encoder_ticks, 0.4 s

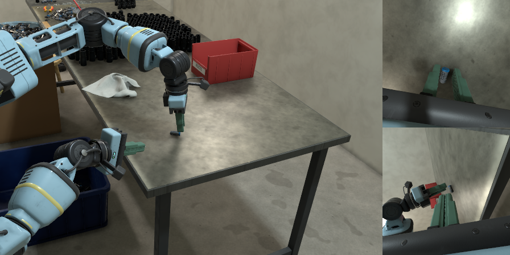R joints 100 -2 -76 91 26 -39 -56, 530 264 80, 44 85 -29, -8 -28 -96, 0. L joints -23 117 51 86 100 -73 32, 578 483 39, 13 4 -99, 24 -97 0, 24. Torso joints 243. Camera 912 -612 735, -22 82 -52, 95 30 7
3188,2025,1188,3083,2339,1610,1415,0,1790,3385,2626,3022,3188,1215,2412,24,243

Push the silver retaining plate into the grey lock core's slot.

3188,2025,1188,3083,2338,1609,1415,0,1777,3387,2623,3019,3186,1230,2407,24,243
